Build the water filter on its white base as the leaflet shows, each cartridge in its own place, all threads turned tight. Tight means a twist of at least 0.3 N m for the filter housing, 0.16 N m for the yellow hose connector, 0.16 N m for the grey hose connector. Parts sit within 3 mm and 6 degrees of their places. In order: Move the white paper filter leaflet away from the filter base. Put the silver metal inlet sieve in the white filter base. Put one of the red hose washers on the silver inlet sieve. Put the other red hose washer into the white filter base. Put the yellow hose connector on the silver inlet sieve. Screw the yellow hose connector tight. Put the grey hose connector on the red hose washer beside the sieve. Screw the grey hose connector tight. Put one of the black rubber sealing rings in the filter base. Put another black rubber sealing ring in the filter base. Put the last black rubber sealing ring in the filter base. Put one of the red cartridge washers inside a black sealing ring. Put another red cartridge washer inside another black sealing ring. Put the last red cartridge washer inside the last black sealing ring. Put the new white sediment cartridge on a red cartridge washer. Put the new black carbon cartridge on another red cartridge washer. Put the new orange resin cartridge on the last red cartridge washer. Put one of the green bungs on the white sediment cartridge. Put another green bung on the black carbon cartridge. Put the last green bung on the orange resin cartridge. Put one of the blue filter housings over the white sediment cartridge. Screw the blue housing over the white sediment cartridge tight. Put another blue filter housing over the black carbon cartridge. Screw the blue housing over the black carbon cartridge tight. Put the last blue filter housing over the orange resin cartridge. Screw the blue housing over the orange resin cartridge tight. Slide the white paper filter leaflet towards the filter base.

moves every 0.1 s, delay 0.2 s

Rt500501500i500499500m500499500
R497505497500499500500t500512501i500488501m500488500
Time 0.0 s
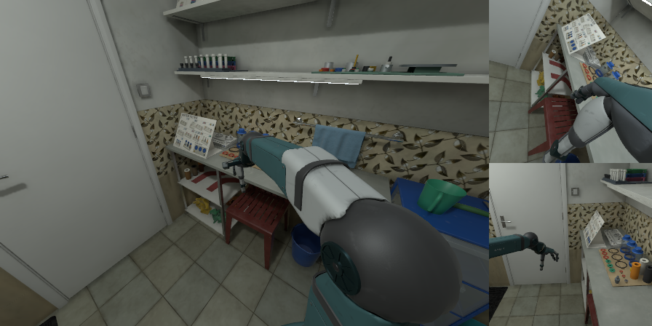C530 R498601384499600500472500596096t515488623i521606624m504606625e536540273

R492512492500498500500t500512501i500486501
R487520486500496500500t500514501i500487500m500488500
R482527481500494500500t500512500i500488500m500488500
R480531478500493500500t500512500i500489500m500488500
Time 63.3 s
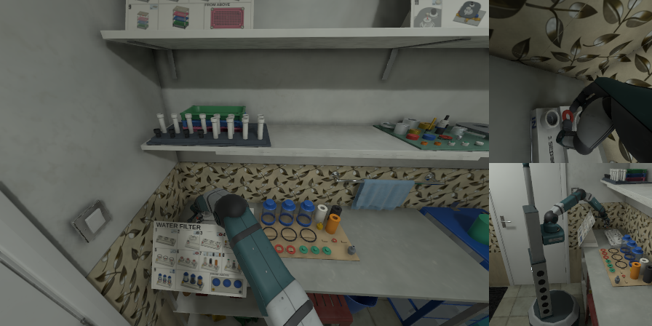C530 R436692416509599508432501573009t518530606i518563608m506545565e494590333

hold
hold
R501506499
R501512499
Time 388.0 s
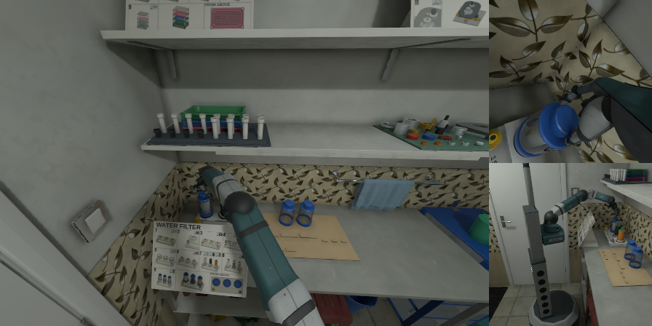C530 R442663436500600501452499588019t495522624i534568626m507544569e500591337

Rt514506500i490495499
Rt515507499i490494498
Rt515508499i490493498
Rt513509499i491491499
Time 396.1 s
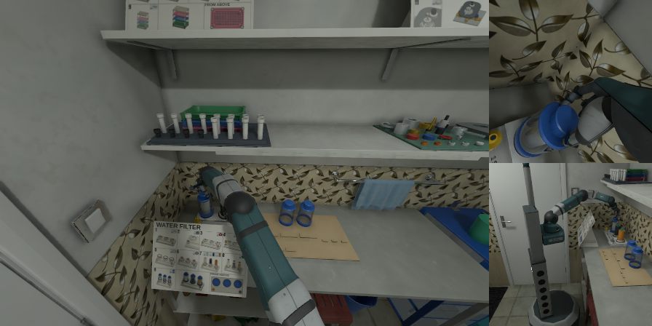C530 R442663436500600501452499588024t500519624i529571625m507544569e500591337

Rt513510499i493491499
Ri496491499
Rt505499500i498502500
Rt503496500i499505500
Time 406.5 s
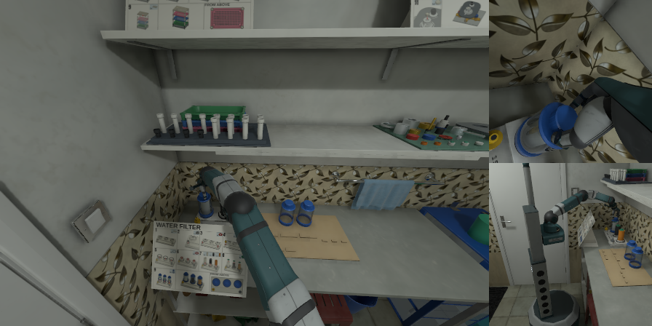C530 R442664436500600500453500588033t517513625i513578626m507544569e500591337

Rt479507500i520493500
Rt485509499i514492499
Rt495510500i505491499
Rt503511500i497490499
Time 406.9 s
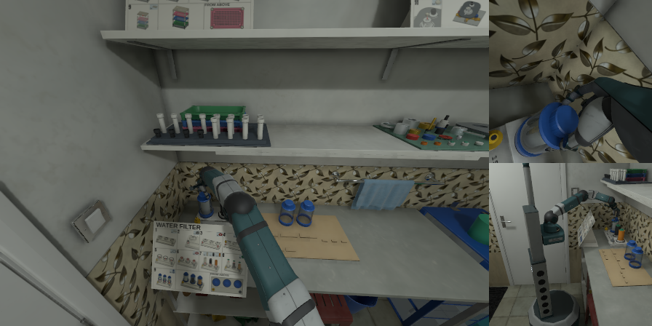C530 R442664436500600500453500588029t497515625i533574626m507544569e500591337

Rt507511500i495489498
Rt509508501i495492499
Rt509506500i494493498
Rt510505500i492494498
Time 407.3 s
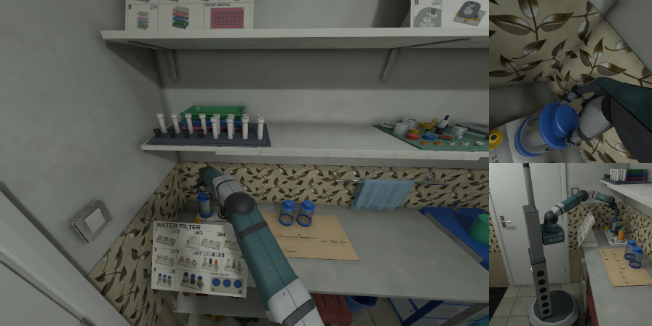C530 R442664436500600500453500588018t495523624i535568625m507544569e500591337

Rt512505499i491495498
Rt513505499i490495498
Rt515506499i490494498
Rt514508499i490493498
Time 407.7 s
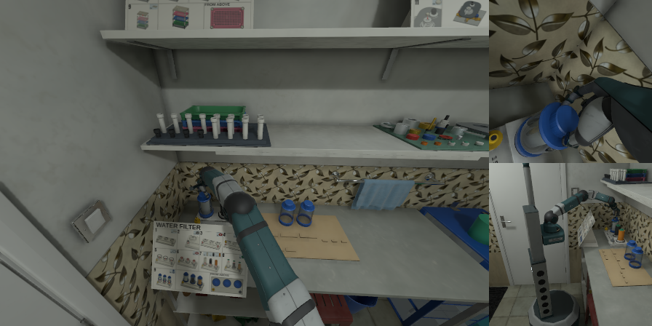C530 R442664436500600500453500588024t500519624i528571625m507544569e500591337

Rt513509499i492492499
Rt511510499
Rt506500500i497501500
Rt504497500i499504500
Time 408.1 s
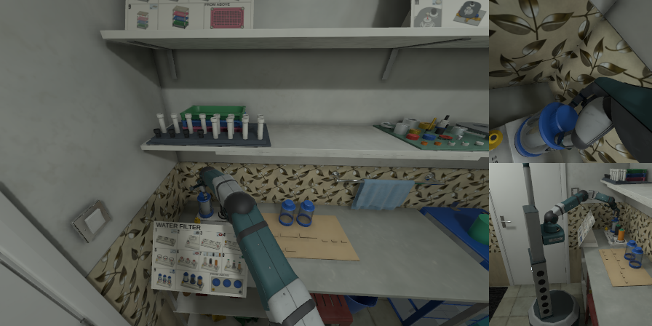C530 R442664436500600500453500588029t513515624i515575625m507544569e500591337

Rt502496500i499504500
Rt495497500i505503500
Rt485501500i513499500
Rt479505500i519495500
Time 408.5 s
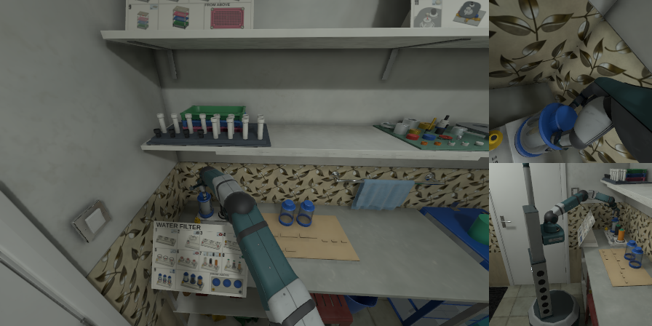C530 R442664436500600500453500588034t517512625i514578625m507544569e500591337

Rt482508499i518493500
Rt492509500i509492500
Rt501511500i500490499
Rt506512500i494489498
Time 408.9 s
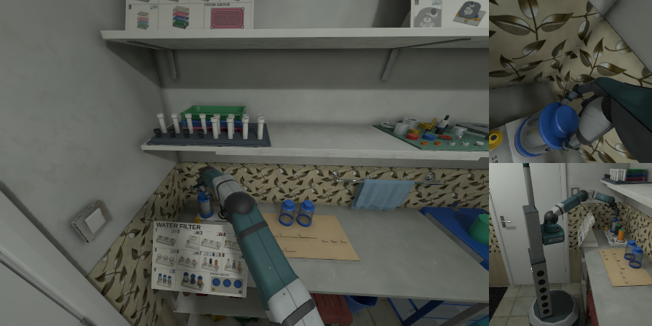C530 R442664436500600500453500588027t495517624i535573626m507544569e500591337

Rt508508501
R500500500i494493499
Rt509506500i493494498
Rt511505500i492494499
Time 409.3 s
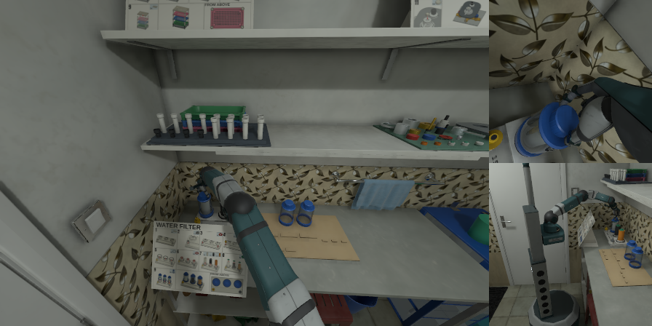C530 R442664436500600500453500588019t496522625i534568625m507544569e500591337

Rt513505499i491494498
Rt514506499i490494498
Rt515507499i490494498
Rt514508499i491492499
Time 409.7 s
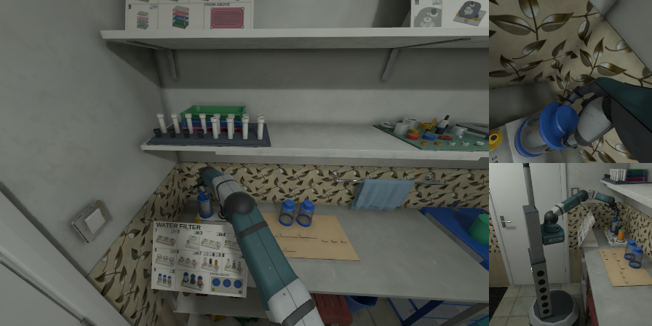C530 R442664436500600500453500588025t502518624i526572626m507544569e500591337

Rt512510499i494491499
Rt507500500i496500500
Rt504498500i498503500
Rt503496500i499504500
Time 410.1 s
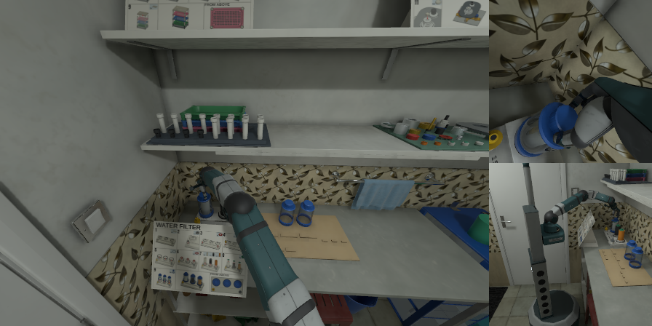C530 R442664436500600500453500588029t515515625i515575626m507544569e500591337

Rt498497500i502503500
Rt489499500i510501500
Rt481503500i517497500
Rt480508499i519493499
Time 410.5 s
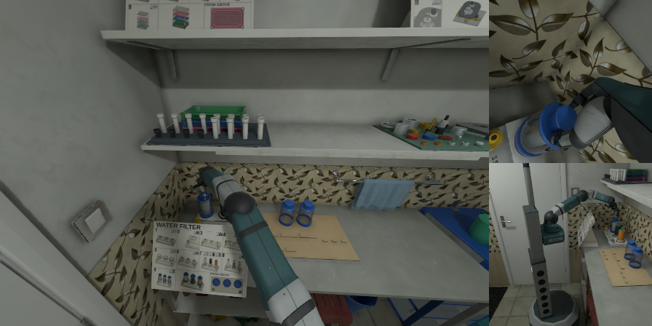C530 R442664436500600500453500588034t517512625i514579626m507544569e500591337

Rt487509499i512492499
Rt496510500i503491499
Rt504511500i496490499
Rt507511500i495490499
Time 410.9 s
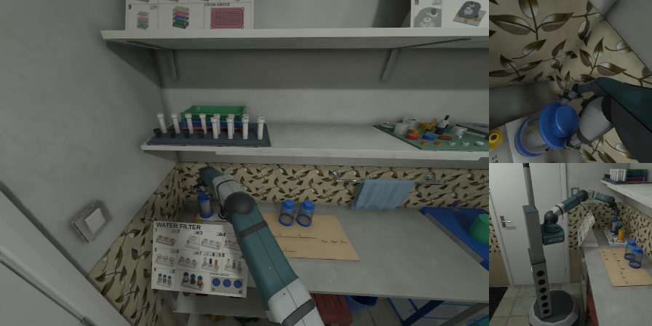C530 R442664436500600500453500588024t494519624i536571625m507544569e500591337

Rt508507500i495492499
Rt509505501i494493499
R500500500t510505500i492494498
Rt512505500i491495498
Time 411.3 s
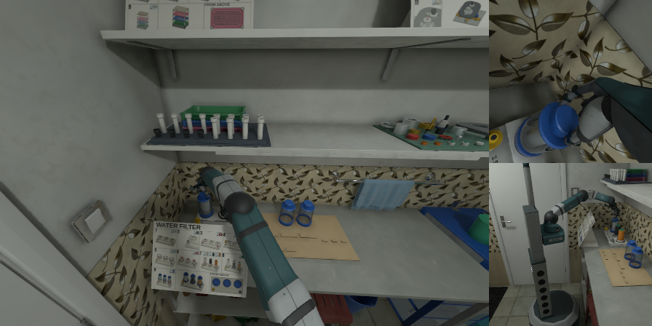C530 R442664436500600500453500588019t496523624i534568625m507544569e500591337

Rt514505499i490495498
Rt515506499i490494498
Rt515508499i491493499
Rt513509499i492492499
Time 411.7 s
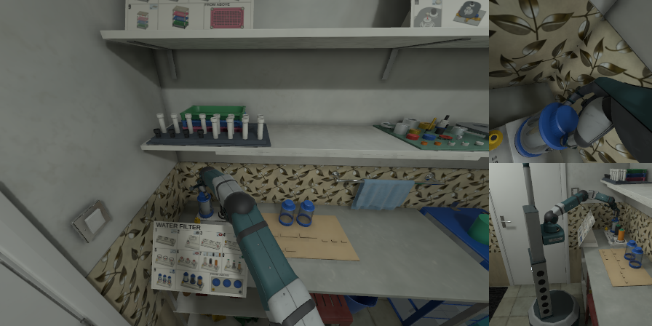C530 R442664436500600500453500588026t504518624i524573625m507544569e500591337

Rt511510499
Rt506499500i497501500
Rt503496500i499504500
Rt501496500i500504500
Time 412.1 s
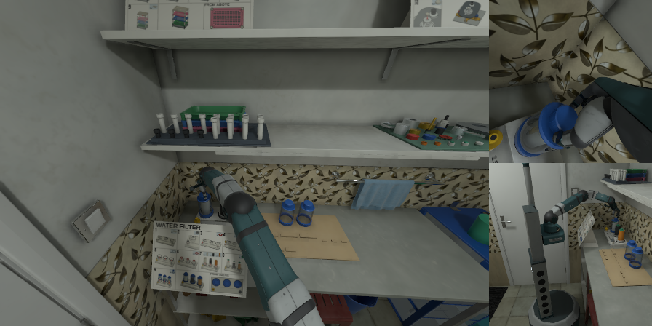C530 R442664436500600500453500588029t515515625i514575625m507544569e500591337

Rt493498500i507503500
Rt484502500i515499500
Rt479506500i520494500
Rt484509500i516492500
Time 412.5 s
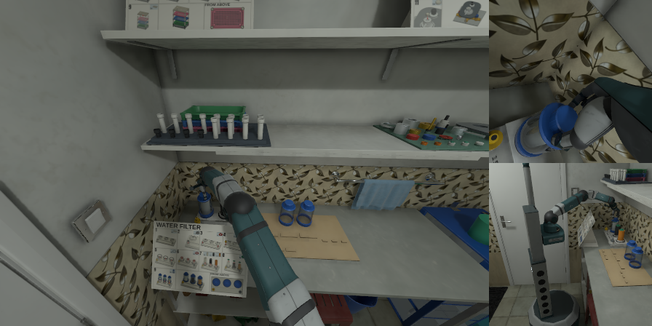C530 R442664436500600500453500588035t513512625i518579626m507544569e500591337

Rt493509500i507491500
Rt502511500i498490499
Rt506512500i494489498
Rt508509500
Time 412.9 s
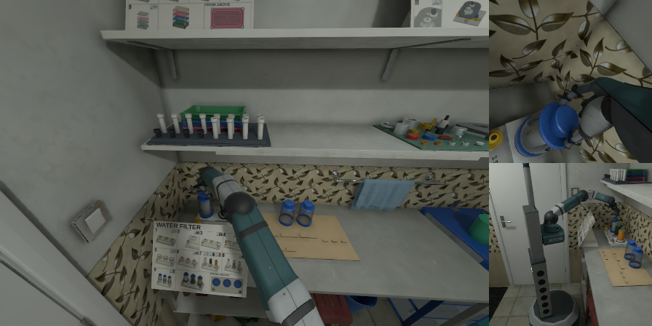C530 R442664436500600500453500588022t494520625i536570626m507544569e500591337

Rt509507500i494493498
Rt510505500i493494498
Rt511505500i491495499
Rt513505500i490495499
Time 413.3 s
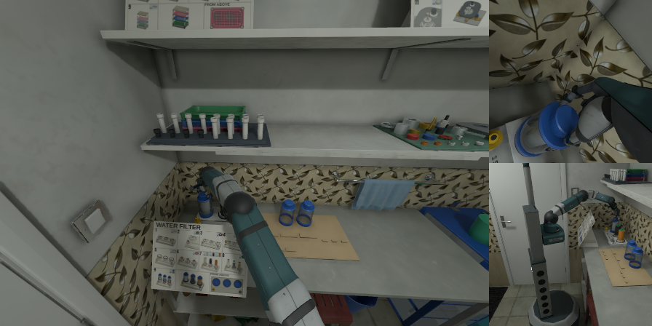C530 R442664436500600500453500588020t497522624i533569625m507544569e500591337

Rt516505500i490495499
Rt517507499i490494498
Rt518508499i491493498
Rt516509499i493492498
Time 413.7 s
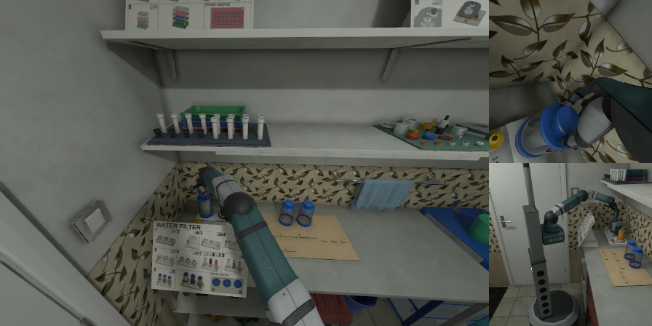C530 R441664436500600500452500588026t502517624i523572626m507544569e500591337

Rt512509500i496492499
Rt506504500i497498500
Rt506497500i497504500
Rt505496500i497505500
